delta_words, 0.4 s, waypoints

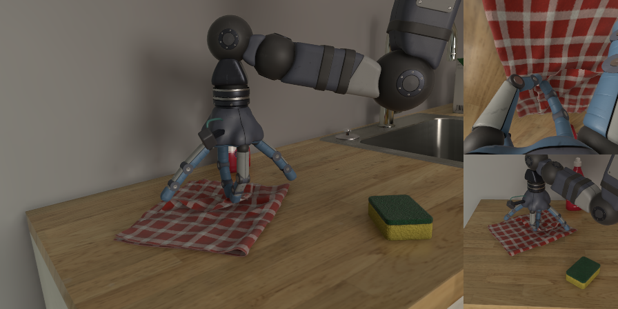R -14 237 631, -5 100 1, -39 -2 92, 0, tips 0 -8 147, 115 0 129, 0 8 147, -114 0 129. Base. Camera 276, -2 26 97, 100 7 0

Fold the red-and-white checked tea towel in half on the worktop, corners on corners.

R left 3 up 7 away 6 tipleft 1 close 1t500502499i499500500m500498499r500500500 B500500500
